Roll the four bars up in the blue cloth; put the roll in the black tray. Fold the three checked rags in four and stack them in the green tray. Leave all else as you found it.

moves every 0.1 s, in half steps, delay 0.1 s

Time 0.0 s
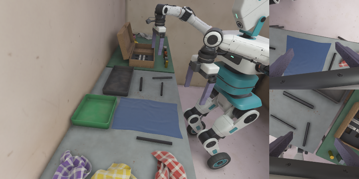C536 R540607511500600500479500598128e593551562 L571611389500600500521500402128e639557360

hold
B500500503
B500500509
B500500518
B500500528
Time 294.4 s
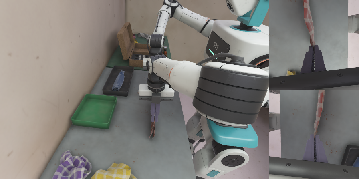C536 R530630424509600500401509512003e547534490 L523630362508600499599492489003e533537293

R468534502498500498500 L470534503498500496500
R467524504499500494500 L468526502499500494500
R465524504499500492500 L463524504499500492500
R463528504499500492500e484522480 L461528504499500492500
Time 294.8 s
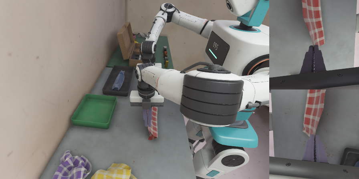C536 R523637425513599498402513512003e544540489 L516637363513599498599487489003e529542297

R463532504499500490500 L463532506499500490500
R459536504499500488500 L461534504499500488500
R459538504499500488500 L459538504499500488500
R459538504499500488500 L459538506499500488500
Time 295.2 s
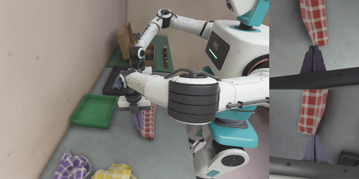C536 R515644425522598498403522512003e540547484 L508644364522598498597478489003e525548303

R461536506497500488500 L463536504498500486500
R465532504498500486500 L463532504498500486500
R467528504500502486500 L465530504499500488500
R468526502499500488500 L469524505499500488500
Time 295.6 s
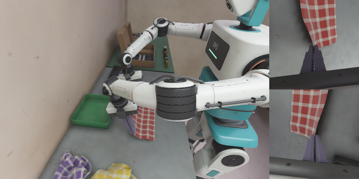C536 R507652426533594496406533511003e537557476 L500652365533594496594467490003e521557312

R470522503499500488500 L472522503498500486500
R472518503500500486500 L472520503498500486500
R473516503500500486500 L473516503499500488500
R480514502499500490500 L480512502499500492500
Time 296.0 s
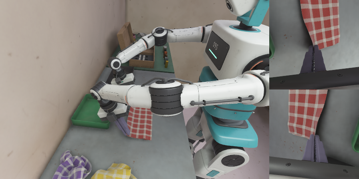C536 R500656427543590496410543511003e534567464 L494656365543590495590457490003e520566325

R488508503499502494500 L486508500499500494500
R494504503
hold
hold
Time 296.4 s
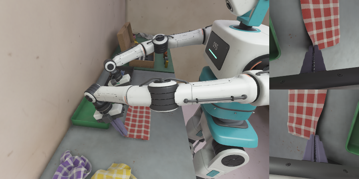C536 R498658427547588494412547511003e534574453 L491658366547588495588453490003e520571334

hold
hold
hold
R498498500500500500510 L496498500500500500507
R494494499500500500517 L494496501500500500517
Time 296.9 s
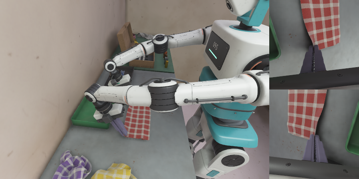C536 R498658427546588495412547511003e534574453 L491658366547588495588453490003e520571333

R492492501 L492494501
R488490503 L490488501
R484482502501500506500 L484478502501500506500
R482474502503500512500 L481470504500500514500
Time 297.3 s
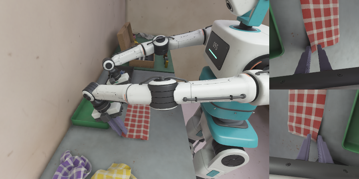C536 R496656427546589495412546511020e535574449 L489655366546588495588453490020e520571336

R481466504502500518500 L482466502502500518500
R486464502502500520505e497440566 L484470502502500518500
R495466508502500518500e505438565 L492482501502500516500
R511472513502500516509 L500492502503502512505
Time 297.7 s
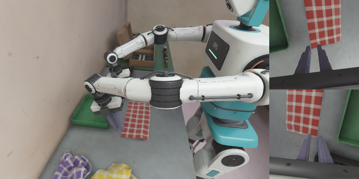C536 R492649428533594497407534512020e533564461 L485649366534594496593466489020e519563327

R526476523500500516500 L504498504505506509500e500478480
R536476534500500516513 L503498506505510509507
R544476543502500516500 L507498511505514509500
R551476548502500516518 L509498511505518507503
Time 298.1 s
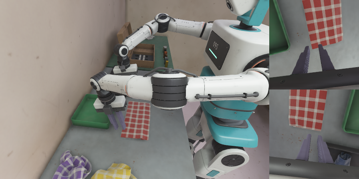C536 R498643434521598498403521513023e537552478 L486648368527596497595473483027e520557322

R557478553502498516500 L509498513505520507500
R558480555500498514504e556462577 L510498515507522507500
R557482553501500512500e557466567 L512500517507526507500
R553482548501500510504 L512500517507528507505
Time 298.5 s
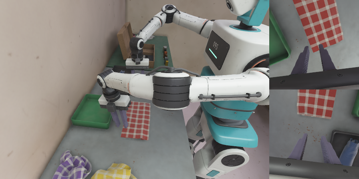C536 R510638446508600499401508512042e548543496 L488648370521598498592479467030e520555319

R547486544501500508500 L512498519505528507500
R540490539501500506504 L514498520505530507500
R529492527502498504500 L516500522507532507500
R520496516502500502500 L516500522507534507505
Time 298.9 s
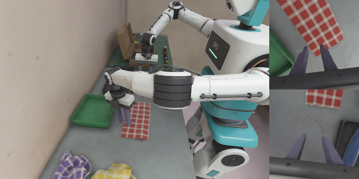C536 R519635455501600499401501512050e561539509 L491648375515599498583486446035e520554318

R509498507 L516500522505536507500
L516500522504536504500
L515498524504536504500
R500500500 L515498524506536505504
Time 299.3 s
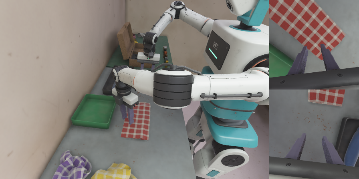C536 R521635456500600500401500513050e564539511 L494648380510599498566492426040e520553318

L517500524506536505500
L516500522504534504503
L516500522502534504500
L516500522502534504500
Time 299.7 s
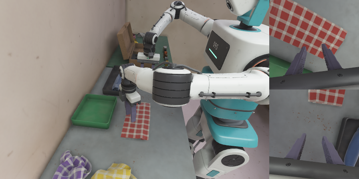C536 R521635456500600500401500513050e564539511 L498648385506600499544497410047e520553320

L516500522502534504500
L514500520502532504505
L512500519502530502500
L512500519502528502500
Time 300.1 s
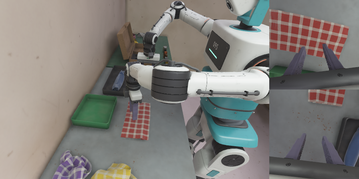C536 R521635456500600500401500513050e564539511 L501648389503600499521498402052e520553322

L512500517502526502500
L512498515502524502505e498494514
L511500513502522502500
L509500511500518502500
